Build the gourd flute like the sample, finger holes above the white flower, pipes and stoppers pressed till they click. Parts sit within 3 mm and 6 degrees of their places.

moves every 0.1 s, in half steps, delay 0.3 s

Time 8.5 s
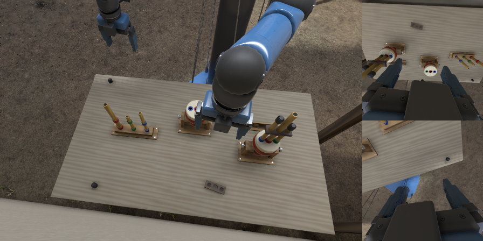C564 R443651399500600500403500526094e499617450 L523627302500600500403500526094e566587367

hold
B500498501
B499492503
B497483506
B495474509
B494467511
B494462513
B494458515
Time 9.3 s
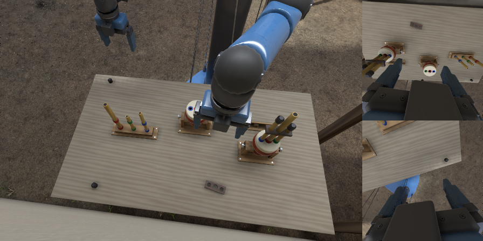C564 R440651399499600500403499525094e495617451 L522627303500600500403499524094e564587368

B493454516
B492452517
B493452517
B493454517
B493456515
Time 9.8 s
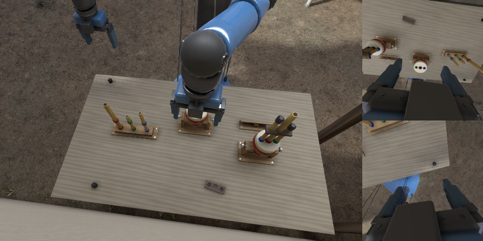C564 R421651402500600500402500519094e476617457 L508627311500600500402500519094e548587377

B493460514
B495465512
B496472510
B497479508
B498487505
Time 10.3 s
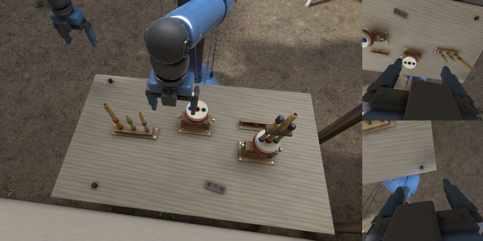C564 R401651404500600500401500513094e452617462 L493627318500600500401500513094e530587387

L506500499
hold
hold
hold
hold
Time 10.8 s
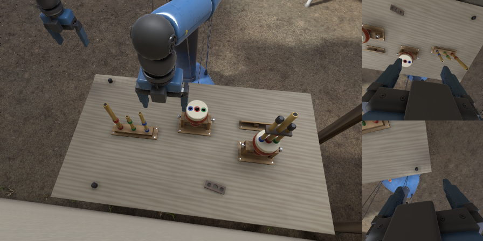C564 R395651404500600500401500511094e443617463 L489627320500600500401500511094e522587390

hold
R510510486497502499460 L516496499493502500500
R527520471494504501460 L542494495485504502500
R544528456489504502460 L566494492479508504500
R558534445487506501500 L583492489473510505500
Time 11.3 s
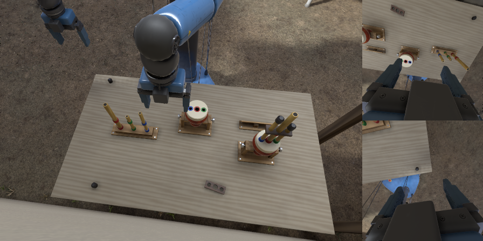C564 R396651403500600500401500512094e443617463 L490627319500600499401500512094e522587390

R563538438485506502500 L589490487471510506500
R562540436483506503460 L589488487471510506500
R560542437485508502470 L587488488468510506500
R560542437485508502500 L587488488468510506500
R560542434482506502500 L587486488469510507500
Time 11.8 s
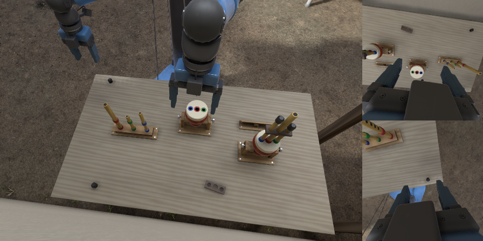C564 R409661389498599489401499516057e445617466 L510624317494597476402499520094e533598400

R560542434482506502500 L589486487469510507500
R563540435485508502500 L584486488472510508500
R563540435485508502500 L574488490474508507500
R560540434483506503500 L557492493480506505500
R558540434483506503500 L537494496486504504500
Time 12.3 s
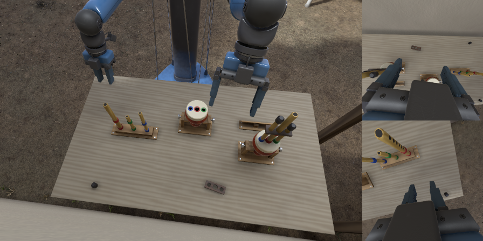C564 R426673372494597476403500523034e444617465 L534621313484585450405500530094e547608412

R554538439486506504500 L517496497
R551534445488506503500
R539526457489504502500 L500498500500500500500
R527516471493502500500
R513506487496502500500
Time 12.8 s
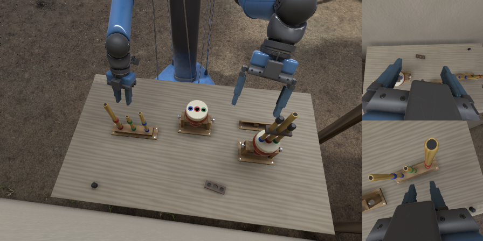C564 R442684354488592464404499530034e444617456 L545619312478577439406500534094e553611418

hold
L498500501
hold
R498502497
R495512480
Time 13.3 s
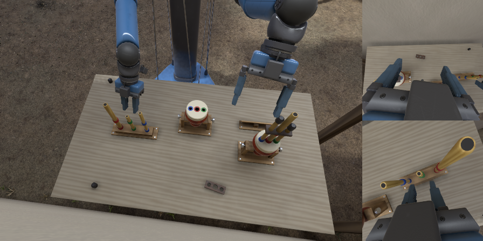C564 R447687349487591460405500532034e445616450 L545619312478577440406500534094e553611418

R491520463502500499500
R489522460
R490518464
R495510480
hold
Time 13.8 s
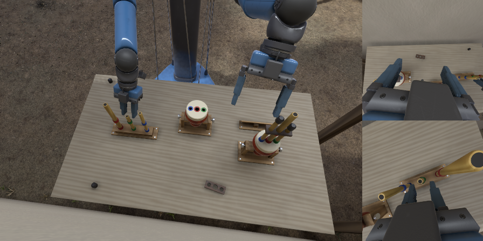C564 R446690344487591460405500532034e446615445 L545619312478577440406500534094e553611418

hold
R499498503500500500466
R500500500
hold
hold
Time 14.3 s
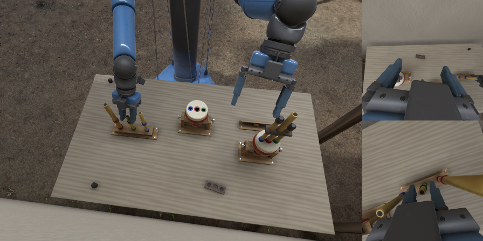C564 R445692340487591460405500532034e446613439 L545619312478577440406500534094e553611418

hold
hold
R499502503
hold
R499502503500500500500
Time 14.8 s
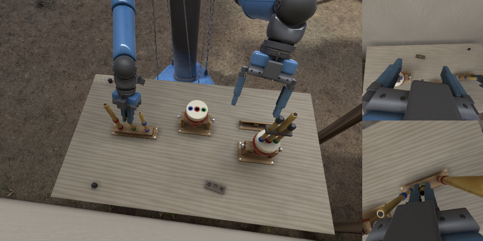C564 R445692340487591460405500532013e446613439 L545619312478577440406500534094e553611418

hold
hold
R500478500
R502454503
R517434508500494500500
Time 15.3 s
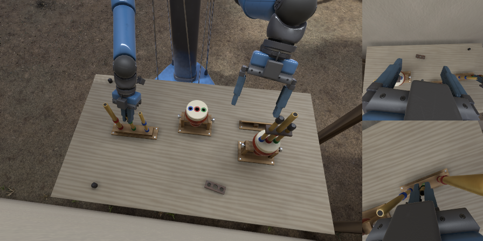C564 R445692340487591460405501532013e446613439 L545619312478577440406500534094e553611418

R533426519500486500500
R555428532500480500500
R572436540500474500500 L501498502
R577440541500472500500
R577440541500472500500
